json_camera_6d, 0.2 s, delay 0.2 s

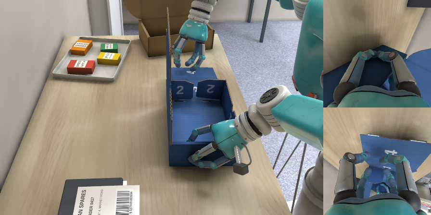R 68 -130 990, -27 91 30, 74 40 -54, 46, tips 0 -29 123, 15 0 118, 0 31 124, -28 0 123. L 74 111 742, -72 51 48, -50 10 -86, 13, tips 0 7 122, 6 0 122, 0 -19 120, -19 0 121. Base. Camera 573, 0 -79 -61
{"right": {"position": [0.068, -0.130, 0.990], "rotation": [0.617, -0.071, 0.784, 0.738, 0.399, -0.545], "gripper": 0.046, "thumb": [0.000, -0.029, 0.123], "index": [0.015, 0.000, 0.118], "middle": [0.000, 0.031, 0.124], "ring": [-0.028, 0.000, 0.123]}, "left": {"position": [0.074, 0.111, 0.742], "rotation": [0.487, 0.854, -0.183, -0.501, 0.102, -0.859], "gripper": 0.013, "thumb": [0.000, 0.007, 0.122], "index": [0.006, 0.000, 0.122], "middle": [0.000, -0.019, 0.120], "ring": [-0.019, 0.000, 0.121]}, "base": [0.000, 0.000, 0.000]}

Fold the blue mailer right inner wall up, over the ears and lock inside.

{"right": {"position": [0.073, -0.136, 1.003], "rotation": [0.644, -0.079, 0.761, 0.738, 0.324, -0.592], "gripper": 0.050, "thumb": [0.000, -0.032, 0.123], "index": [0.031, 0.000, 0.124], "middle": [0.000, 0.031, 0.124], "ring": [-0.031, 0.000, 0.123]}, "left": {"position": [0.073, 0.124, 0.751], "rotation": [0.465, 0.867, -0.177, -0.492, 0.087, -0.866], "gripper": 0.000, "thumb": [0.000, -0.001, 0.118], "index": [-0.006, 0.000, 0.115], "middle": [0.000, -0.013, 0.118], "ring": [-0.012, 0.000, 0.118]}, "base": [0.000, 0.000, 0.000]}
